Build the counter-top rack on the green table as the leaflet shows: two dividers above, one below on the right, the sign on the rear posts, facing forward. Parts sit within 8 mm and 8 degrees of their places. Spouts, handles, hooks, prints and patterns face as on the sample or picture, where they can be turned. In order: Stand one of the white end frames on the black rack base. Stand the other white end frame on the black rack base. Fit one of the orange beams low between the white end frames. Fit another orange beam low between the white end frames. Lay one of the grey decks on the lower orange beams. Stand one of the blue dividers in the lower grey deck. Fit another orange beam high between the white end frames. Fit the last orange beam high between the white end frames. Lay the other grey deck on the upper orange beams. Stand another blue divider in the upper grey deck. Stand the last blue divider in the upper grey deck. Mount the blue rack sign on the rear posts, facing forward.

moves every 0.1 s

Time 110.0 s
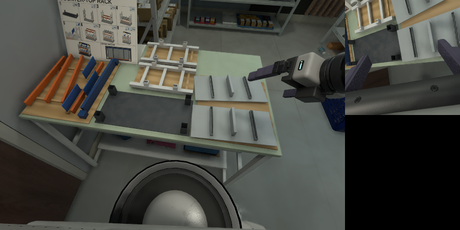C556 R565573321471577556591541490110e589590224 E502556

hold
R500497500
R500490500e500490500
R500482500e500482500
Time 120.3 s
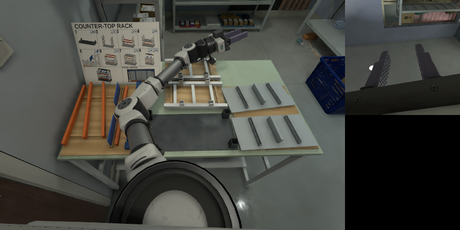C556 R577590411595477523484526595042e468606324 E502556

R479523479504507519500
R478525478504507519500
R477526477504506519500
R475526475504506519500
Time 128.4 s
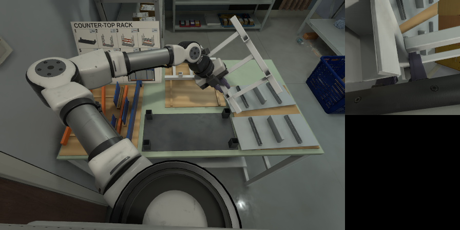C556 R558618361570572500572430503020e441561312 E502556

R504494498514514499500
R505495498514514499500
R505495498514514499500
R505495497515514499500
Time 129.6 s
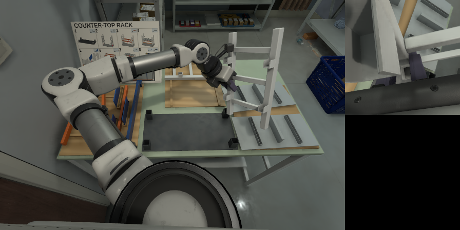C556 R563615359570572501548454425020e442570314 E502556

R504498497513514499500
R505498497513514499500
R505499498513514499500
R505499497512514499500
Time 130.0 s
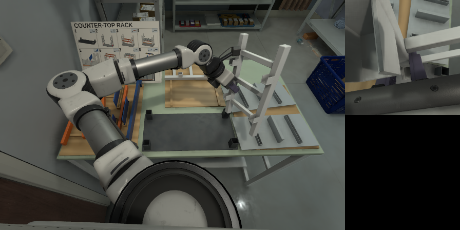C556 R565615358570571502531471409020e443572315 E502556

R505499497512514499500
R505500496513514499500
R505501496512514499500
R505502497511513500500
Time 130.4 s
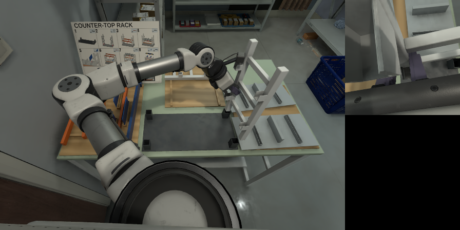C556 R567616357571571502514488402020e444576316 E502556

R504503498508511500500
R503504498505507500500
R501505498502504500500
R500503498500502500500
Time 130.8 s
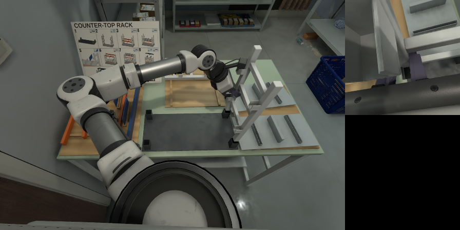C556 R568618356570571501503499400020e445578316 E502556

R500500499
hold
hold
R499498499499500500500
hold
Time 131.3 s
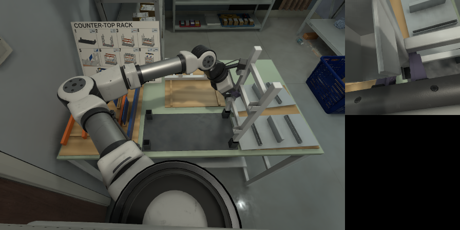C556 R569619356570571501502500400020e445578317 E502556

hold
R500500499498500499500
R500501499498500498500
R500503499
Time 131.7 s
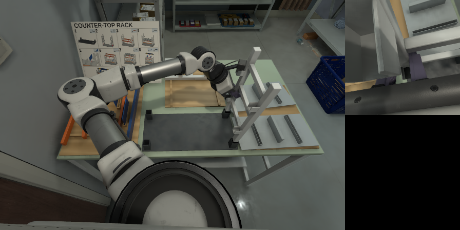C556 R569620356571570501502500400020e445579316 E502556

R499503499
R500504499498501499500
R500504499
R500504499
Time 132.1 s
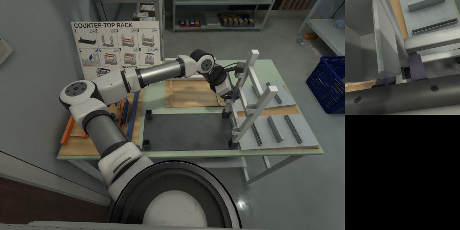C556 R569622356572570500501500400020e445581316 E502556

R499504499
R499504499
R499505499
R499504499
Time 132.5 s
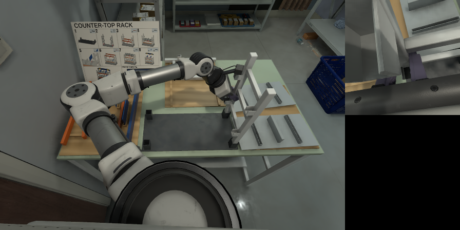C556 R569624356572570501501500400020e445582316 E502556

R499504499
R499504499
R500504499
R500504500
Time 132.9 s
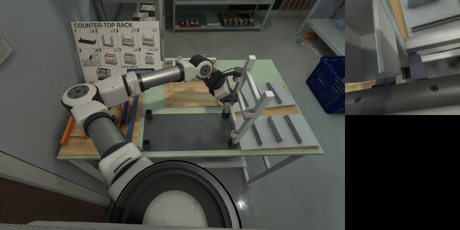C556 R569627356572570501501500400020e445584316 E502556

R500504500
R499504499
R499504499499500500500
R499504499
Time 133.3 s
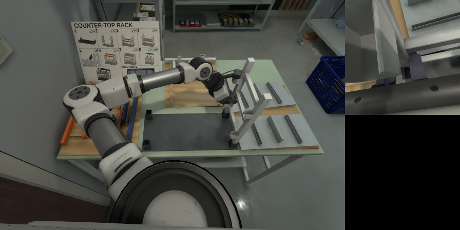C556 R569629356572570501501500400020e445585316 E502556

R500504499
R500504499
R499504499
R499504500
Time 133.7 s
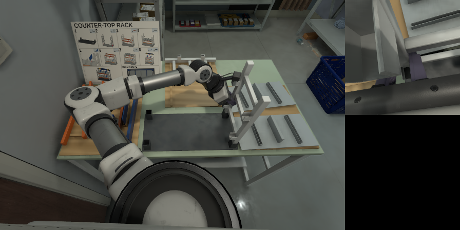C556 R569631356571570501501500400020e445586315 E502556

R499503500
R500502499
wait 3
R499498500
hold
hold
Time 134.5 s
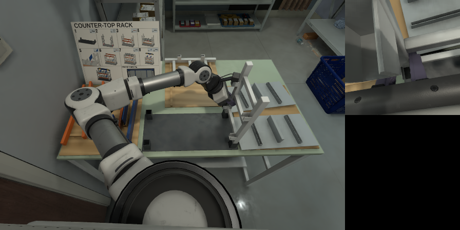C556 R569632356572570501501500400020e445587315 E502556

hold
R500500500500500500512
hold
hold
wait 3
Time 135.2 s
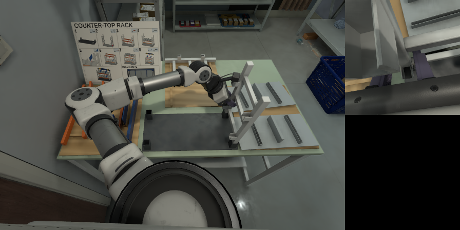C556 R569632356572570501501499400032e445587316 E502556

R499499500
R495495499
R490491499501500500500
R485486499
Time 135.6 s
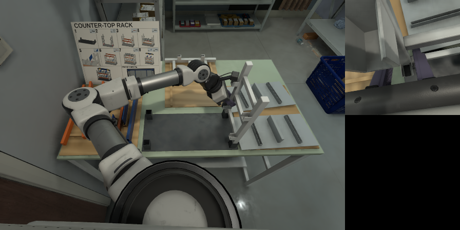C556 R567631356572570501501500400032e444586314 E502556

R483483499500500500510
R481482500
R479480503
R473476510500501501500
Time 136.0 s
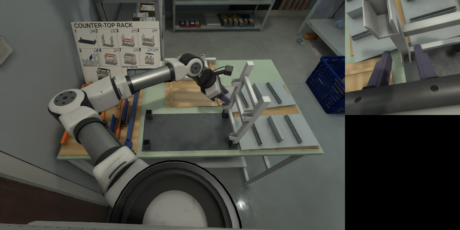C556 R560625356572570501502500400037e439583310 E502556

R468476520500500502500
R468483532500500504500
R471493542500500505500
R478504548499500506500
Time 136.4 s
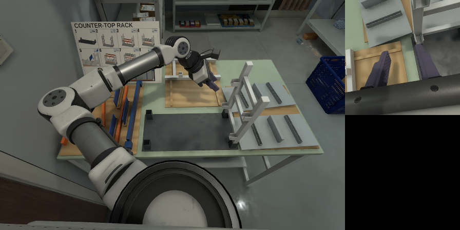C556 R548616365569572501501500400042e437579309 E502556

R483513551500500505500
R487519552500500505500
R489522552500500504500
R491524551500499503500
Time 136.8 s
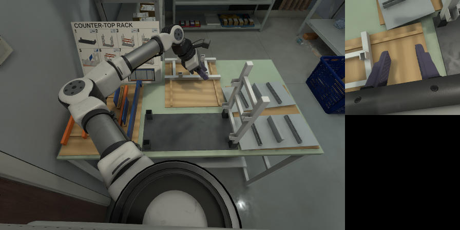C556 R541623388563577500501499400042e447580318 E502556

R492526550501499503500
R493527550
R494527547501500502500
R497526540
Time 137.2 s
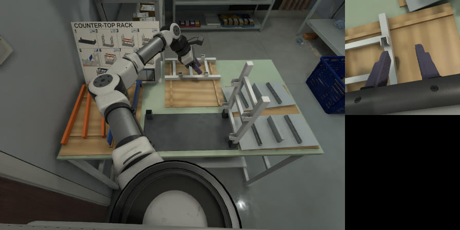C556 R538632406562579500501499400042e461584327 E502556

R499524529501499502500
R501518518
R501513509
hold
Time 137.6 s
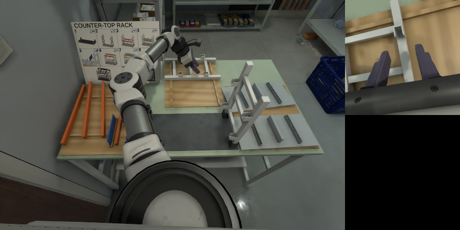C556 R538641416560580501501500400042e471586331 E502556

hold
hold
R503508501
R505516501
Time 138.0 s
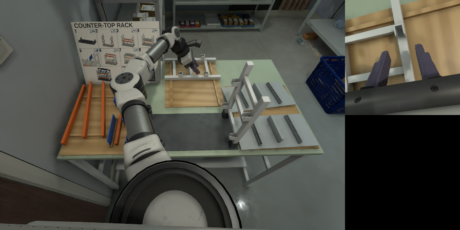C556 R538642416560580501502500400042e472587331 E502556

R509526501
R509530501
R509528500500501500500
R506521500
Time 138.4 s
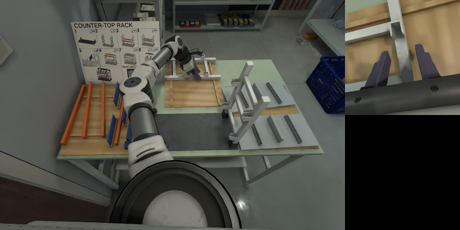C556 R541652417560580501501500400042e477592332 E502556

R505513500
R503508500
R501504500
hold
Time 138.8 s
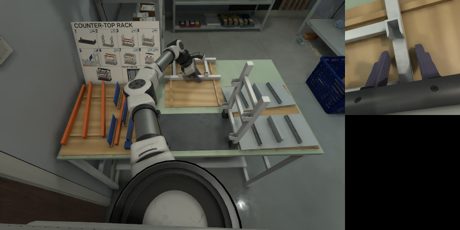C556 R543657417560580501501500400042e479594332 E502556

hold
R500500500500500500460
R500500500500500500460
R500500500500500500460
hold
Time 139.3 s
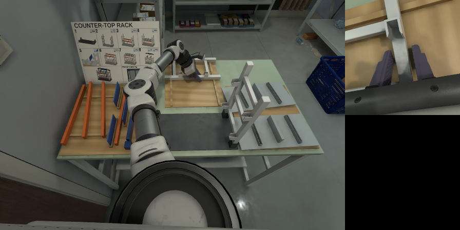C556 R543657416560580501501500400025e479594332 E502556

R500500500500500500468
hold
R500499500
R500492500
R501482500
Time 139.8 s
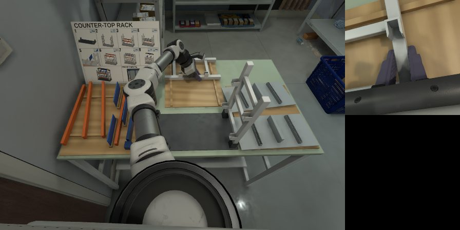C556 R543656416560580499501499400020e478594332 E502556

R505466498501500501500
R508453493502500504500
R509448482502500509500
R506451472502501514500
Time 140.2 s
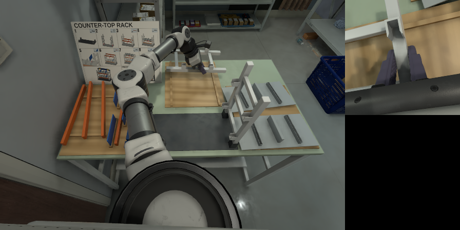C556 R546639411554584500502499400020e473585332 E502556

R499459463501501518500
R490466458501501520500
R481473455500501521500
R475477453500501521500
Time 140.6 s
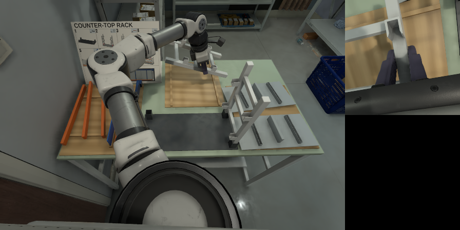C556 R542626395529596500502499400020e464567329 E502556

R471481453500501521500
R468483453500501521500
R465485453500501521500
R462487452500501521500e487460480
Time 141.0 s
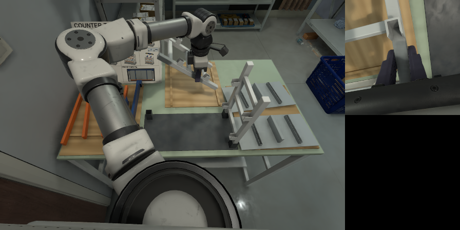C556 R530621378504600499501499400020e457551322 E502556

R460489451500501521500e486471481
R459489452501500521500e485481482
R458491453500500521500e484491484
R457492453500501521500e485493484
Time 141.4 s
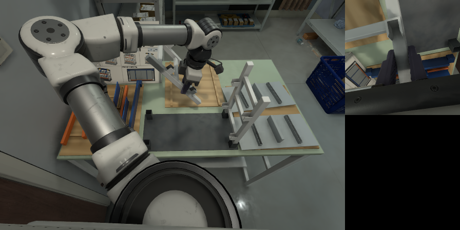C556 R512617356473596499501499400020e451543315 E502556

R457494453500501521500
R457494453500501521500
R457495454500500521500
R457497454500500522500
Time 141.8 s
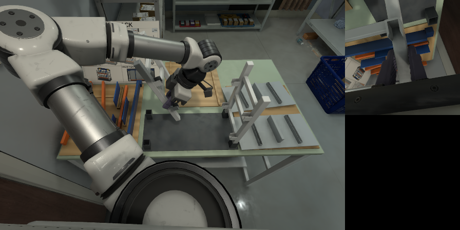C556 R495615338447585499501499400020e446536308 E502556

R458499455500500522500
R460500457500500521500
R465502462500500519500
R472503469501500516500
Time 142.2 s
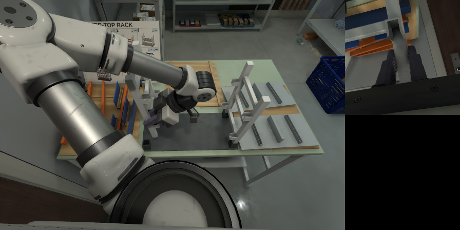C556 R479616321426567499501499400020e447530305 E502556

R482504479501500512500
R490504488501500508500
hold
R499500499
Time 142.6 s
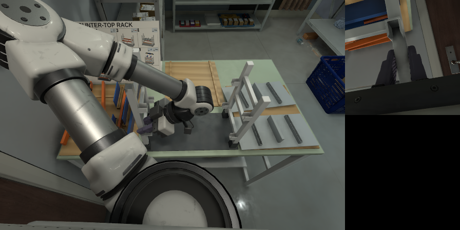C556 R475618317420560499501499400020e449531307 E502556

hold
hold
R501500501
R501501502502500501500
R500503502503500501500
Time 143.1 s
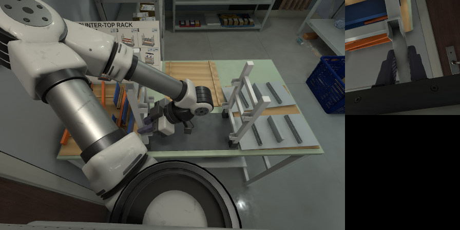C556 R475619317420560499501499400020e449531307 E502556

R500504501
R500505500
R500504500
R500504501
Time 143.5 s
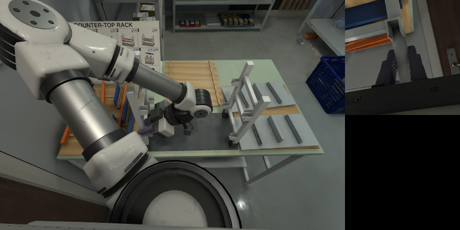C556 R475621317420560499501500400020e449533309 E502556

R500504500
R501505500
R501505500
R501505500
